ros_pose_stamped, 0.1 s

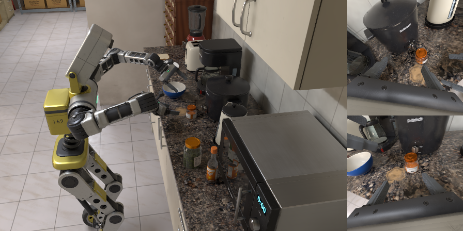R 500 107 77, 80 37 -47, 43 -90 3, 88. L 570 222 168, 70 -32 -64, -65 -64 -40, 90. Camera 252 -1388 1042, 14 82 -55, 99 -17 0
right_pose: {position: {x: 0.5002, y: 0.1069, z: 0.0768}, orientation: {x: -0.834, y: -0.197, z: -0.506, w: 0.101}}
right_gripper: {position: 0.0883}
left_pose: {position: {x: 0.5700, y: 0.2222, z: 0.1685}, orientation: {x: -0.801, y: 0.421, z: -0.425, w: 0.024}}
left_gripper: {position: 0.0902}

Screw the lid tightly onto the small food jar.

right_pose: {position: {x: 0.4826, y: 0.1040, z: 0.0874}, orientation: {x: -0.837, y: -0.248, z: -0.470, w: 0.132}}
left_pose: {position: {x: 0.5699, y: 0.2222, z: 0.1686}, orientation: {x: -0.801, y: 0.421, z: -0.425, w: 0.024}}
